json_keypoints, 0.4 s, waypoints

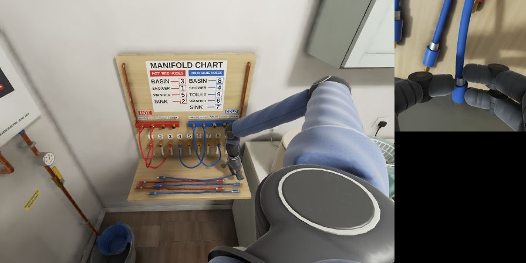R 435 -803 58, -8 -23 -97, 87 -50 4, 9, tips 0 -17 159, 15 11 160, -15 16 160. Base. Head -48 37. Camera 113 -77 965, 53 -59 -60, -74 -67 0
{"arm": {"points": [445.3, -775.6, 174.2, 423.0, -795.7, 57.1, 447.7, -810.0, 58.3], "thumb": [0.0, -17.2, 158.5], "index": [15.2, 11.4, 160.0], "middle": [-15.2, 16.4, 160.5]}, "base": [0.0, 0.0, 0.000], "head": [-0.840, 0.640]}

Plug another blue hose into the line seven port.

{"arm": {"points": [426.0, -748.5, 204.9, 418.7, -773.9, 87.4, 438.1, -778.3, 88.9], "thumb": [0.0, -2.1, 149.6], "index": [15.2, -0.8, 153.0], "middle": [-15.2, 3.4, 153.5]}}
